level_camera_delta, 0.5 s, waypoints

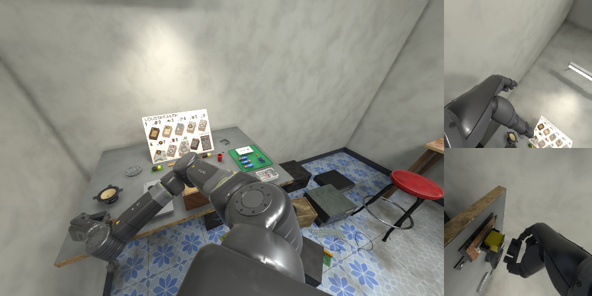R -476 539 312, -33 38 86, -94 -1 -35, 33, tips 16 14 125, 16 78 125, 7 45 63, -10 43 56, -22 42 51. L -483 161 -56, 20 7 98, 92 34 -21, 96, tips 15 12 123, 21 -106 124, 4 -106 125, -13 -107 122, -28 -104 102. Base. Head -68 35. Camera 638, 0 57 82, 100 0 0

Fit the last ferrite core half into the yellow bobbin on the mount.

R494511495501498499485t501527495i502473494m500500500r500499500l501500500 L500500500500500500500 B500500500
